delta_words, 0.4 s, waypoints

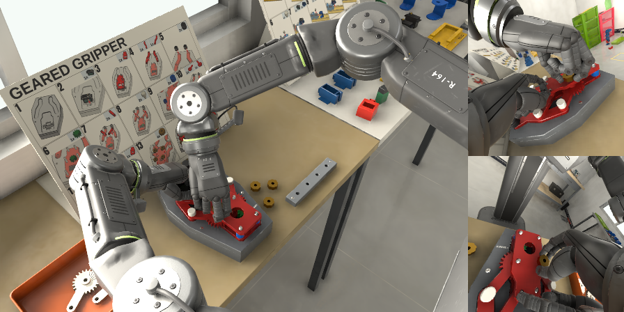R -21 625 469, 1 100 0, 28 0 -96, 17, tips 12 24 104, 20 54 105, 5 54 104, -8 34 55, -18 33 49. L -77 648 499, 36 93 -5, -69 22 -69, 0, tips 27 -65 79, 24 -92 102, 4 -33 54, -8 -31 50, -19 -31 46. Base. Camera 701, 1 72 69, 100 -1 0

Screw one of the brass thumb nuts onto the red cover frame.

R away 1 tipaway 1 cw 59 close 16t502511498i499495499m500497499r500500496l501501497 L down 3 tipnear 1 tipleft 1t500500500i497509503m500500500r500500499l501500500 B500500500
